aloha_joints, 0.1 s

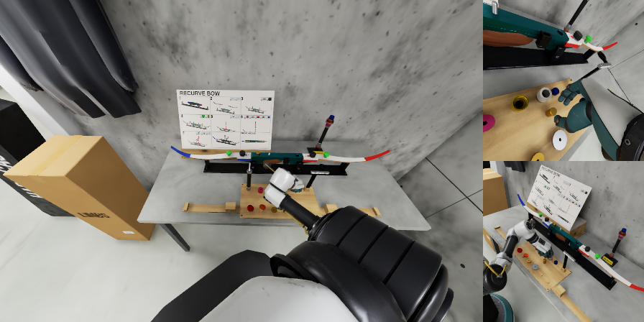R joints -17 33 108 -6 -93 97, 285 -482 76, 0 0 -100, 4 -100 0, 29, tips 15 25 125, 24 69 126, 7 69 125, -10 41 66, -21 39 60. Torso joints 442. Base. Head -34 47. Camera 56 -50 756, 56 -38 -73, -57 -82 0
[-0.301, 0.576, 1.883, -0.098, -1.615, 1.692, 0.30, 0.015, 0.025, 0.125, 0.024, 0.069, 0.126, 0.007, 0.069, 0.125, -0.010, 0.041, 0.066, -0.021, 0.039, 0.060, 0.442, 0.000, 0.000, 0.000, -0.601, 0.820]

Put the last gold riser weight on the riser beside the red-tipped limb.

[-0.294, 0.556, 1.858, -0.116, -1.596, 1.685, 0.30, 0.015, 0.025, 0.125, 0.024, 0.069, 0.126, 0.007, 0.069, 0.125, -0.010, 0.040, 0.065, -0.021, 0.039, 0.060, 0.442, 0.000, 0.000, 0.000, -0.601, 0.820]
